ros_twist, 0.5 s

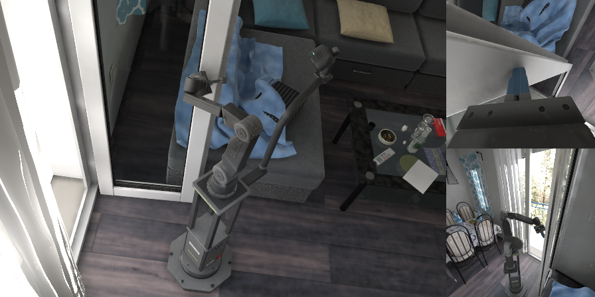R 330 -147 1173, 26 -72 -64, -83 18 -53, 0. Camera -555 790 2531, 35 -46 -81, -64 -75 15

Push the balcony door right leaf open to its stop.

twist: {linear: {x: 0.011, y: -0.012, z: 0.001}, angular: {x: -0.01, y: -0.02, z: 0.00}}
gripper: {position: 0.000}
